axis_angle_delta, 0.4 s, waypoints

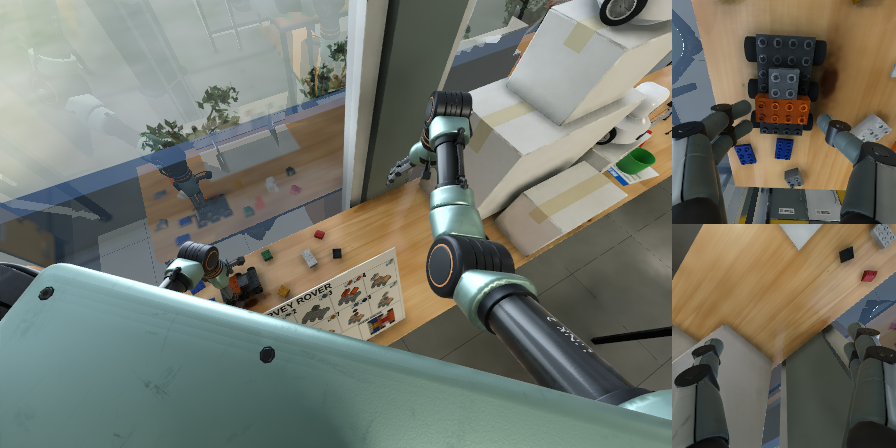R 615 -90 334, 0 0 -100, 0 100 0, 126, tips 0 -75 146, 12 74 147, -12 74 147. L 287 405 75, 1 1 -100, -76 -64 -2, 69, tips 0 44 145, 12 -42 146, -12 -42 146. Base. Camera 118 17 928, 47 11 -87, 24 -97 0

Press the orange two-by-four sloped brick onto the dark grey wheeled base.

right position: 0.0 0.0 0.0; rotation: 0.46 -0.89 -0.06 0.1
left position: -9.0 -3.4 2.4; rotation: -0.58 0.40 0.71 0.7; gripper: 7.8; thumb: 0.0 0.4 0.1; index: 0.0 -0.6 0.1; middle: 0.0 -0.6 0.1
base: 0.0 0.0 0.0
